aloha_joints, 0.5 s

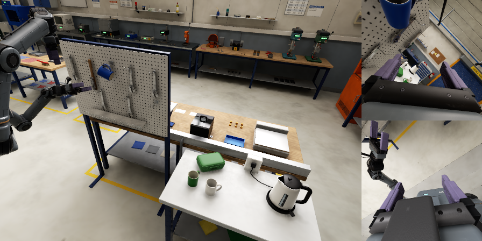R joints 160 -3 -136 62 47 106 -91, 390 41 846, 0 0 -100, 0 -100 0, 94. L joints 11 28 10 123 -42 -5 -89, 557 203 593, 75 -63 19, -60 -52 61, 94. Torso joints 647. Base. Camera 177 -1169 1158, 59 60 -55, 73 -68 4
[0.193, 0.482, 0.173, 2.153, -0.727, -0.092, -1.559, 1.00, 2.787, -0.054, -2.368, 1.078, 0.820, 1.858, -1.589, 1.00, 0.647, 0.000, 0.000, 0.000]

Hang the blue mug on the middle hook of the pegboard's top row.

done
